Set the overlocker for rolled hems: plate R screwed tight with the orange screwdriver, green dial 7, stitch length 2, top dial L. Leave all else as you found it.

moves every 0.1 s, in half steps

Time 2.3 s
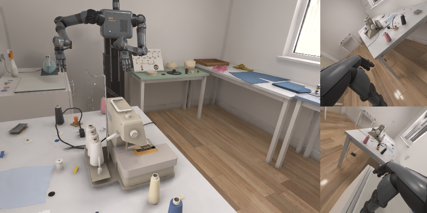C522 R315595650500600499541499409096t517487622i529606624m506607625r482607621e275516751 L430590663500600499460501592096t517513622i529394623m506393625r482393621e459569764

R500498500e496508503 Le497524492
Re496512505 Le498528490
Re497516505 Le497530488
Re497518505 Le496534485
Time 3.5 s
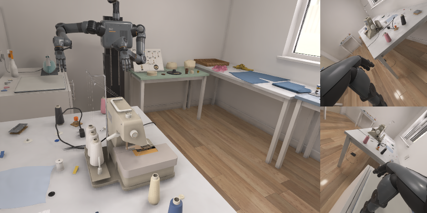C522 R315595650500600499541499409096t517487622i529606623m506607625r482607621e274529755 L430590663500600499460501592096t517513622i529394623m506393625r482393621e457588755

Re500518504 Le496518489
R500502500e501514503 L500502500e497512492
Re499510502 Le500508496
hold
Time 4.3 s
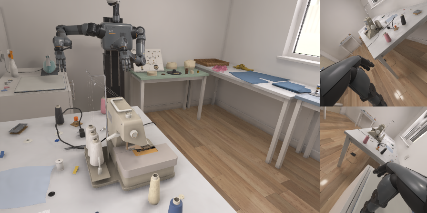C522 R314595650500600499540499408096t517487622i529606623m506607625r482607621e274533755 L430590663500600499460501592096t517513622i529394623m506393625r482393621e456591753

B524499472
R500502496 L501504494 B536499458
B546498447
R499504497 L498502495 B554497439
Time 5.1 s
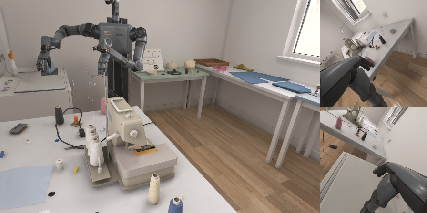C522 R284595641500600499507500400096t517487622i529606623m506607625r482607621e281533755 L397590613500600499494501600096t517513622i529394623m506393625r482393621e453591694

B561496431
B555496437
B549497445
B539498458
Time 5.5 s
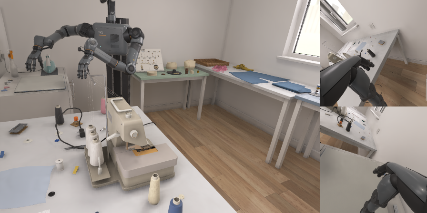C522 R268596642500600500490500401096t517487622i529606623m506607625r482607621e286533754 L375591595500600500511500599096t517513622i529394623m506393625r482393621e442591660

B528498471
R504498502 B516499484
R504498502 L505498504 B507499497
B506499510
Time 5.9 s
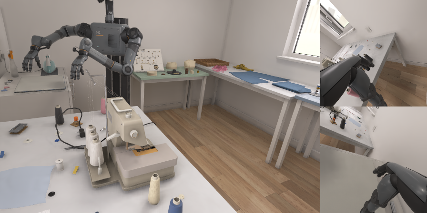C522 R263596640500600500484499401096t517487622i529606623m506607625r482607621e286533752 L367591588500600499516501599096t517513622i529394623m506393625r482393621e438591649

L504498502 B514499522
R502500496 B524500536
R501502489 B533501551
L503506490 B539502563
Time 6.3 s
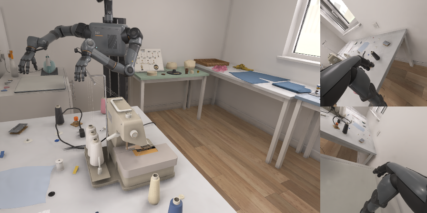C522 R270596615500600499495499400096t517487622i529606623m506607625r482607621e282533733 L379590575500600499506501600096t517513622i529394623m506393625r482393621e442591644

R503500495 B545502570
B549503576
R503500499 B552504581
L504502497 B553505584
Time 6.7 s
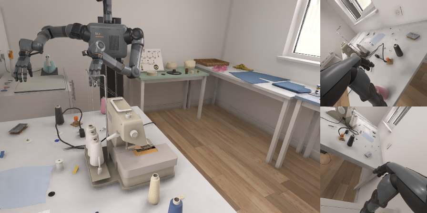C522 R293596568500600499517499401096t517487622i529606623m506607625r482607621e279533687 L408590552500600499484501599096t517513622i529394623m506393625r482393621e454591634

B552505580
B551504576
B547504568
B542503561
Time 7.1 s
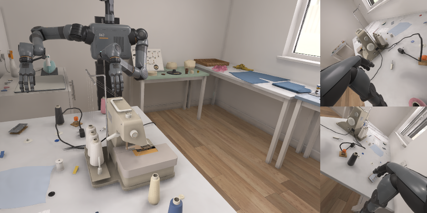C522 R326596527500600500538500407096t517487622i529606623m506607625r482607621e286533638 L441591537500600499463501593096t517513622i529394623m506393625r482393621e468592626

B535503552
R498498504 L496498503 B528502539
R497498505 B520502526
R495498506 B511501512
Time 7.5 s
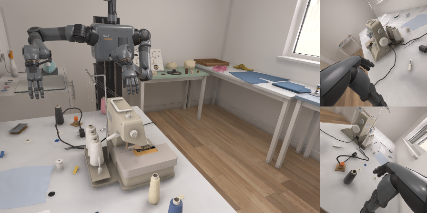C522 R345596509499600500548500412096t517487622i529606623m506607625r482607621e295533612 L459591531500600500453500588096t517513622i529394623m506393625r482393621e477591623

R493498505 L494496504
hold
hold
hold
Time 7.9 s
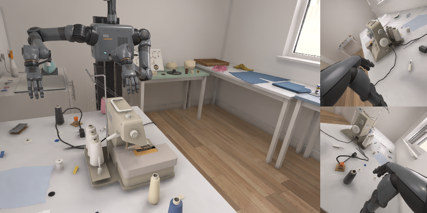C522 R344595510500600499547499412096t517487622i529606623m506607625r482607621e295533611 L458590532500600499453501588096t517513622i529394623m506393625r482393621e477591623

hold
hold
hold
hold
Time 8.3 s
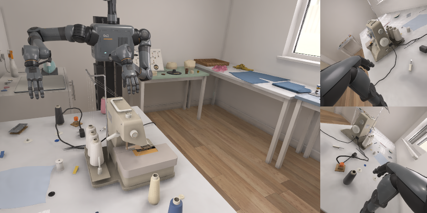C522 R345596509500600499548499412096t517487622i529606623m506607625r482607621e295533611 L458590531500600499453501588096t517513622i529394623m506393625r482393621e477591623

Rm500499500 B500500500
Rm500485500r501492501
Rm500453486r503463497
Ri500499500m500445466r505438472
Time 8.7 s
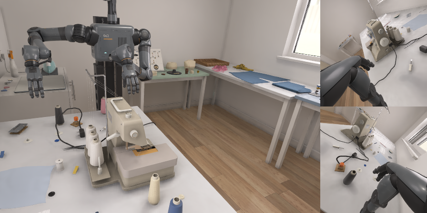C522 R345596509500600499548500412085t517487622i529606624m506573618r484581621e295533611 L459590531500600499453501588096t517513622i529394623m506393625r482393621e477591623

Rm500458454r504447451
Rm500482465r501473456
Rr500494476
hold
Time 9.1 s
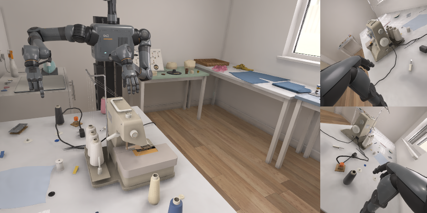C522 R345596509500600499548499412071t517487622i529605624m506544576r487540572e295533611 L459590531500600499453501588096t517513622i529394623m506393625r482393621e477591623

Rr500500494
R494498484500494500500t500505502i499490502e500508487 L512492512496492498500e514502507
R483492452500486500500t500511502i498484500e504526460 L534480534488478497500e541502520
R471490417500472500500i499485498e509538427 L559468557481464498500e565504536
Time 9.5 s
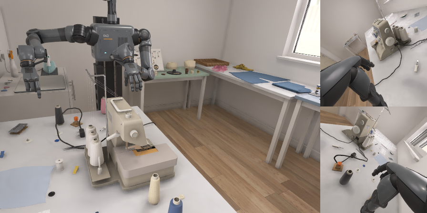C522 R342595502500600499554500416056t517495624i528592625m506544575r487540567e296535607 L463587536502600493444507582096t517513622i529394623m506393625r482393621e481592625

R463492393500458500500t500510500i499489491e516522392 L577462575475452497500e555510551
R460498390500452500500t500509496i500495493 L582462579475448497500e532514558
R460506407500454500500t500511491i500496494 L573468571479452498500e508516553
R461512424498456499500t500511495i500495498m500500499 L565474563482456500500e494516548
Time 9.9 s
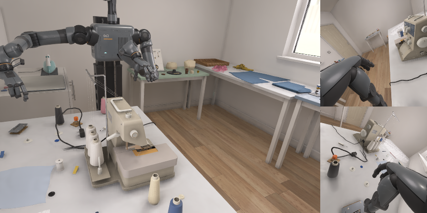C522 R334596481500600501579500439038t517508618i527583616m506544575r487540567e301537584 L480580551508597477419520555096t517513622i529394623m506393625r482393621e489594636

R463520438498456499500t500499501i500499499 L565478563481456502500e481520549
R462536450497450501500t500500497 L573478569479454503500e472522553
R464554465497446501500t500508498i499493499m500500499r500500499 L582478575479448503500e478518554
R471578486498446499500t500500497i500501500m500500501r500501500 L588480580478444505500e488510552
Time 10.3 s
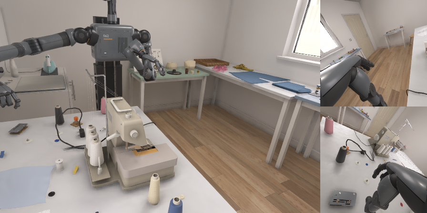C522 R326605472501600500596499472031t517513617i527578615m506544574r487540566e312545564 L495575565515593466405523521096t517513622i529394623m506393625r482393621e485598647

R476600504500450500500t500503500i500496499m500500499r500500499 L596482586475438506500e477510551
R487600509499468502500t500497497i500505500m500500501r500500501 L600488586476436508500
R496582505 L599492585477436511500
R496548503 L600498584479436512500
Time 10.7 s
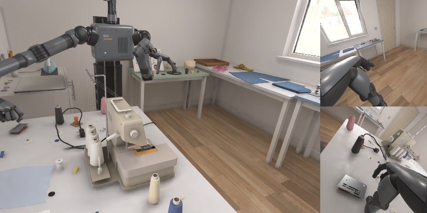C522 R324623473502600500600498491035t517511614i527581615m506544575r487540567e327553552 L514572581524588459404517479096t517513622i529394623m506393625r482393621e480600656

R497516501 L600504584480434513500
Rt500499500 L600510582482434514500
L600514577485434513500e471500464
R501500498500500500500 L600522573489434514500e475498441
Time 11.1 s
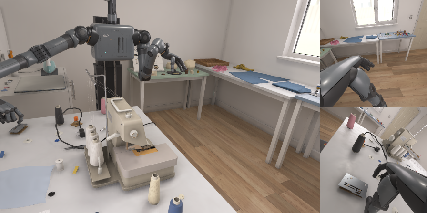C522 R324625474501600500600499491036t517510614i527583615m506544575r487540567e328553551 L538574600535586462427500431096t517513622i529394623m506393625r482393621e474601654

L596528568492434516500e488492432
L582530560496442513500e500488436
Rr500500499 L565528545499456511500e506488450
R499498502 L536518526499476506500e507494472
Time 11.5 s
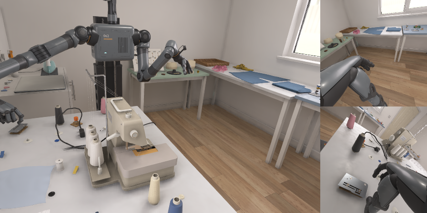C522 R324625473501600500600499491036t517510614i527583615m506544575r487540567e329553551 L554580612539588473457491410096t517513622i529394623m506393625r482393621e473599641

L512506508501490503500e503498490
Le499500497
L500500500
hold
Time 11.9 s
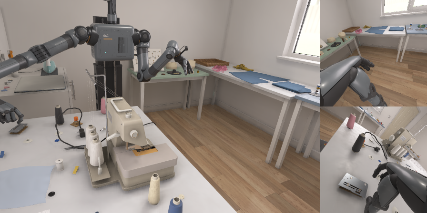C522 R324625473501600500600499491036t517510614i527583615m506544575r487540566e328553551 L554580612539588474459491409096t517513622i529394623m506393625r482393621e474598639

hold
hold
hold
R501508512t500501500i500499500
R502518523t500504500i500496500m500500499
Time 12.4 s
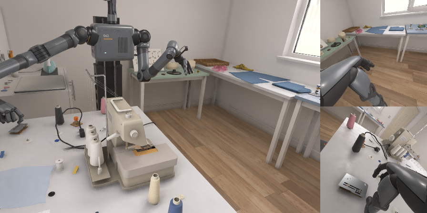C522 R324625474501600500600499491036t517510614i527583615m506544575r487540566e327554552 L555580612539589474459491409096t517513622i529394623m506393625r482393621e474598639

R501528538500498500500t500501500i500499500
R501532543t500503500i500497500
R503532539t501506499i500494498m500500497r500500497
R503530530t500509499i499491498
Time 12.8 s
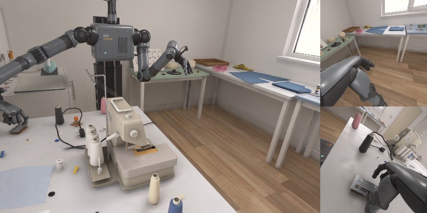C522 R324632482500600500600500492030t517514614i527578615m506544574r487540566e319557562 L554580612539588474459491409096t517513622i529394623m506393625r482393621e474598639

R501528516t500497499i500503499m500500501r500500501
R499524506
R500518500
R500514500
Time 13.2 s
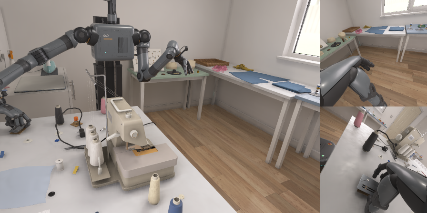C522 R324637484501600500600499492033t517512613i527580614m506544574r487540566e320560563 L555580612539589474459491409096t517513622i529394623m506393625r482393621e474598639

Ri500501500
hold
R500500500
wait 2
Rt500503496i500497496
Rt500505495i500495495
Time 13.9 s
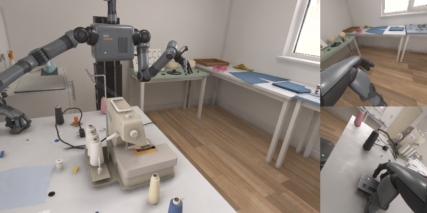C522 R324638484501600500600499492033t517512612i527580613m506544575r487540567e321560562 L555580612539589474459491409096t517513622i529394623m506393625r482393621e474598639

hold
Rt500504498i500496499
Rt500505500i500495500
Rt500505500i500495500
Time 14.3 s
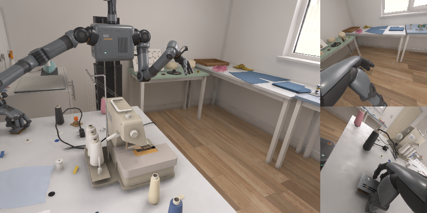C522 R324638484501600500600499492025t517518608i526574609m506544575r487540567e320560562 L555580612539589474459491409096t517513622i529394623m506393625r482393621e474598639

Rt500502500i500495500
Ri500497499
Rt501503499i500497499m500500498r500500498
Rt501505499i500496499m500500497r500500497
Rm500500497
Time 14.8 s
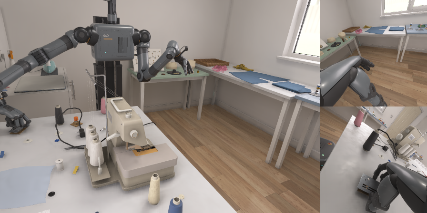C522 R324638484501600500600499492023t517519608i526572609m506544573r487540565e320560562 L555580612539589474459491409096t517513622i529394623m506393625r482393621e474598639

Rm500500497r500500498
Rr500501498
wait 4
R500500500
R500494500
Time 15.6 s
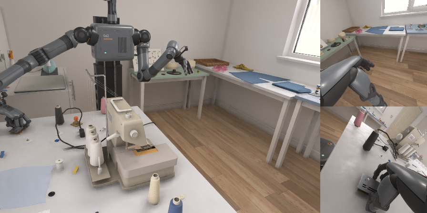C522 R324638484501600500600499492023t517519608i526573609m506544570r487541562e320560562 L555580612539589474459491409096t517513622i529394623m506393625r482393621e474598639

R500488500
R500480500
R500470500
R500462500
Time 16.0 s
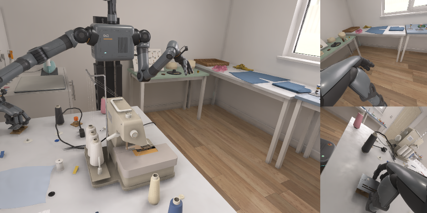C522 R324633484501600500600499492023t517519608i526572609m506544570r487541562e318558564 L555580612539589474459491409096t517513622i529394623m506393625r482393621e474598639

R502464501
R500472500
R501484498
hold
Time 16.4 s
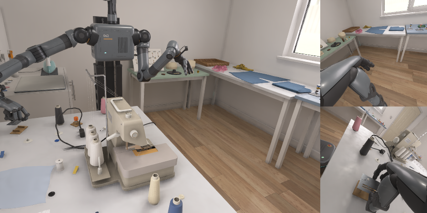C522 R325628484501600500600499492023t517519608i526572609m506544570r487541562e316556566 L555580612539588474459491409096t517513622i529394623m506393625r482393621e474598639

hold
hold
hold
R502466510
R508432520e458460535
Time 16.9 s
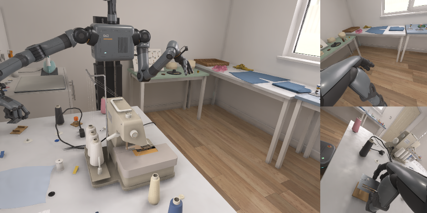C522 R325624485501600500600499492023t517519608i526572609m506544570r487541562e314555567 L555580612539589474459492409096t517513622i529394623m506393625r482393621e474598639

R525402527500498500500e450440545
R548396534501496498500
R584414529501492498500
R613440524501490498500
